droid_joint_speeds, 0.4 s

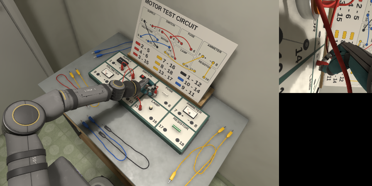R joints -70 76 -61 90 -21 6 42, 618 134 52, 37 -65 -66, 91 39 13, 2, tips 10 29 104, 13 51 105, 5 36 57. Torso joints 541. Base. Camera 220 -93 744, 42 33 -84, 67 -74 4

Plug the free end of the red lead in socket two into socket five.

[0.00, 0.00, 0.00, 0.00, 0.00, 0.00, 0.00, 0.82, 0.000, -0.005, -0.001, -0.001, 0.011, -0.002, 0.000, -0.001, 0.004, 0.000, 0.000, 0.000, 0.000]
